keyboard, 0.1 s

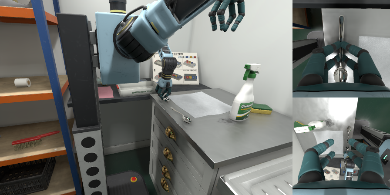R 279 -48 573, 0 100 0, -94 0 -34, 33, tips 19 -25 131, 19 25 131, -19 25 131, -19 -25 131. L 110 334 844, -8 97 24, 95 0 31, 0, tips 19 6 130, 19 -6 130, -19 -5 129, -19 3 129. Base. Camera 1254, 1 38 93, 100 -3 0

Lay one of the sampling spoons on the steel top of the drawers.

L> middle 0 -1 0 ring 0 1 0
